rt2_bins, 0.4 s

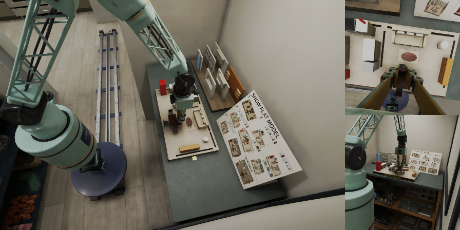R 724 -108 93, -1 1 -100, -8 -100 -1, 25. Base. Camera 540 -605 949, 14 52 -84, 96 -28 -1

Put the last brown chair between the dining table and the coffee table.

0 128 127 115 128 128 128 233 128 128 128
